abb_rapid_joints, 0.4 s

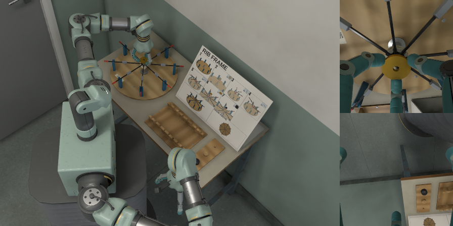R joints 93 35 -71 135 -119 128 147, 327 -131 225, 0 0 -100, 0 100 0, 142, tips 0 -82 147, 71 41 147, -71 41 147. L joints 81 107 -89 104 -120 99 27, 241 619 107, 0 0 -100, 51 86 0, 36, tips 0 26 146, 23 -13 146, -22 -13 146. Torso joints 323. Base. Camera 189 -698 1592, 9 55 -83, 100 -9 4
T_ROB_R: MoveAbsJ [93.1,34.9,-71.2,135.3,-119.4,128.5,146.7], vmax, fine, tool0;
T_ROB_R: g_MoveTo 142.1;
T_ROB_R: Set_thumb [0.0,-81.8,146.7];
T_ROB_R: Set_index [70.7,40.8,146.7];
T_ROB_R: Set_middle [-70.7,40.8,146.7];
T_ROB_L: MoveAbsJ [81.4,106.8,-88.7,104.2,-119.7,99.3,26.5], vmax, fine, tool0;
T_ROB_L: g_MoveTo 35.7;
T_ROB_L: Set_thumb [0.0,25.7,145.5];
T_ROB_L: Set_index [22.7,-13.0,145.6];
T_ROB_L: Set_middle [-22.1,-12.9,145.7];
Set_torso [323.5];
Set_base [0.0,0.0,0.0];

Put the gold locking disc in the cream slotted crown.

T_ROB_L: MoveAbsJ [81.4,106.5,-90.8,104.2,-119.1,96.5,28.0], vmax, fine, tool0;
T_ROB_L: g_MoveTo 20.7;
T_ROB_L: Set_thumb [0.0,17.2,142.2];
T_ROB_L: Set_index [10.9,-6.8,140.4];
T_ROB_L: Set_middle [-10.3,-6.4,140.6];
Set_base [0.1,-0.1,0.0];
